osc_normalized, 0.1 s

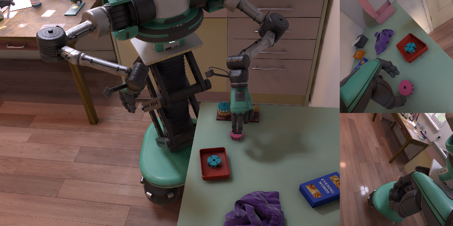R 339 -301 139, 2 0 -100, -99 -12 -2, 18, tips 15 31 123, 24 64 125, 6 64 124, -11 43 56, -22 42 51. L 535 19 64, 0 0 -100, -89 45 0, 54, tips 15 -12 124, 24 -81 125, 7 -82 126, -10 -40 66, -22 -39 59. Base. Camera 1336 -498 993, -70 24 -67, 41 91 -10

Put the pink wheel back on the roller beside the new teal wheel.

[0.000, 0.000, 0.000, 0.000, 0.000, 0.000, 0.93, 0.000, 0.000, 0.000, 0.000, 0.000, 0.000, 0.000, 0.000, 0.000, 0.000, 0.000, 0.000, 0.000, 0.000, 0.000, 0.000, 0.000, 0.000, 0.000, 0.000, 0.000, -0.12, 0.000, 0.000, 0.000, 0.000, 0.000, 0.000, 0.000, 0.000, 0.000, 0.000, 0.000, 0.000, 0.000, 0.000, 0.000, 0.000, 0.000, 0.000]
